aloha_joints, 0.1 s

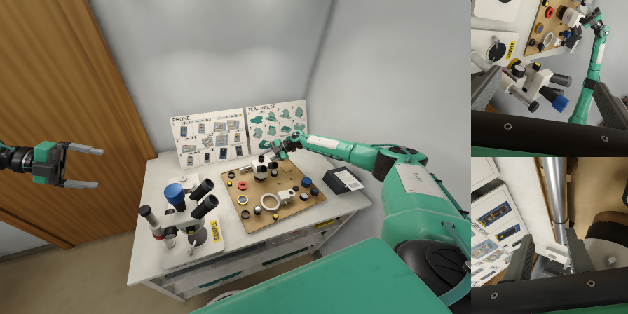R joints 67 56 -88 68 -45 49 58, 702 -376 85, 31 67 -67, -87 -9 -49, 37. L joints 76 66 -74 93 -39 72 -149, 584 289 327, -3 -87 -50, 25 -49 83, 110. Torso joints 710. Base. Camera 134 -26 687, 70 -22 -68, -30 -95 0
[1.325, 1.160, -1.286, 1.615, -0.674, 1.255, -2.607, 1.00, 1.173, 0.980, -1.532, 1.186, -0.780, 0.852, 1.012, 0.34, 0.710, 0.000, 0.000, 0.000]

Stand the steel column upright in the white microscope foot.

[1.325, 1.161, -1.286, 1.618, -0.674, 1.254, -2.606, 1.00, 1.162, 0.974, -1.530, 1.181, -0.778, 0.842, 1.003, 0.34, 0.710, 0.000, 0.000, 0.000]
